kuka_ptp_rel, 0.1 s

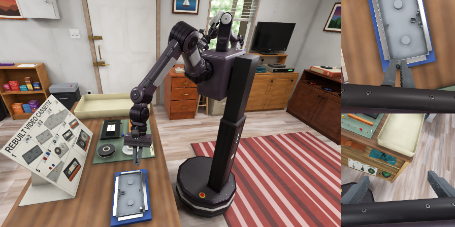R joints 130 68 -65 146 -65 32 -63, 323 -47 387, 40 59 -71, 92 -28 29, 110. L joints 19 138 -89 109 -32 6 24, 33 709 81, -23 31 -92, 80 59 0, 8. Torso joints 728. Base. Camera -420 1036 642, 56 -66 -50, -75 -66 4

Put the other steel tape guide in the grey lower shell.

L: PTP_REL {A1 0.15, A2 -0.74, A3 -1.18, A4 -0.74, A5 0.92, A6 -0.29, A7 -0.04}
L: GRIP(0.0)
